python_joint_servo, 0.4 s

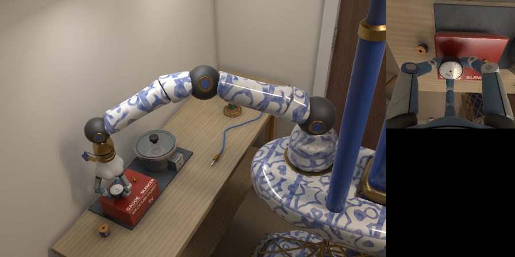R joints -22 63 31 53 -29 70 166, 567 361 117, 0 1 -100, -46 -89 -1, 42, tips 0 -28 146, 25 14 146, -27 14 146. Torso joints 566. Base. Camera -144 919 1066, 44 -63 -64, -86 -51 -9
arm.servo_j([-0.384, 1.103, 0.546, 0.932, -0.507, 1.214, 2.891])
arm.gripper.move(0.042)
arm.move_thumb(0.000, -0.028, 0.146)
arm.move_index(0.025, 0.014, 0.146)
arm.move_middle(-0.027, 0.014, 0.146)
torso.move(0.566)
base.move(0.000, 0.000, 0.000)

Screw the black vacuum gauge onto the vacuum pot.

arm.servo_j([-0.379, 1.103, 0.554, 0.935, -0.515, 1.216, 2.835])
arm.gripper.move(0.030)
arm.move_thumb(0.000, -0.029, 0.146)
arm.move_index(0.026, 0.014, 0.146)
arm.move_middle(-0.027, 0.015, 0.146)
